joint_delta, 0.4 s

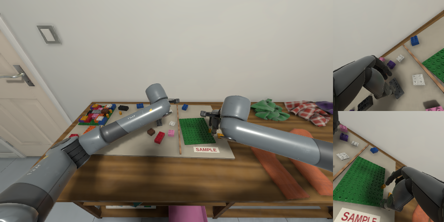R joints 50 76 -53 133 47 -82 82, 542 -199 97, 0 0 -100, 98 -21 0, 26, tips 17 17 124, 26 75 124, 6 44 75, -13 40 67. L joints 56 34 -49 97 30 -90 67, 657 65 77, 1 1 -100, -99 -14 -1, 28, tips 17 -25 124, 26 -69 125, 6 -69 125, -13 -40 67. Torso joints 537. Base. Head 3 38. Camera 137 4 505, 79 4 -61, 5 -100 0

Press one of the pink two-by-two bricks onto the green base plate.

R602289418416450369587501t500500500i500500500m500500500r500500500 L469580548486521516481501t500501500i500500500m500500500r500501499 B500500500
